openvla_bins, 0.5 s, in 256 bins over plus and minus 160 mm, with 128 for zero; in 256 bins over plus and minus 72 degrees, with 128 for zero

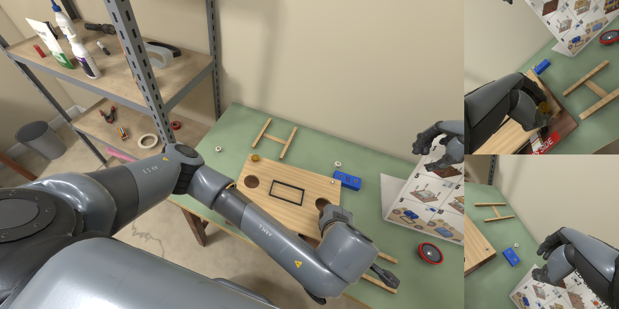R 450 7 479, 1 61 79, 8 -79 61, 30, tips 17 24 123, 26 70 124, 6 70 125, -13 40 67. L 257 208 550, 0 60 80, -49 70 -52, 28, tips 17 -25 123, 26 -69 125, 6 -69 124, -13 -40 66. Base. Camera 1493, 0 -60 -80

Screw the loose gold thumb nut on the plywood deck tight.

128 128 128 128 128 128 80 128 128 128 128 128 128 128 128 128 128 128 128 128 128 128 128 128 128 9 129 114 124 127 136 126 128 135 126 128 128 126 128 128 128
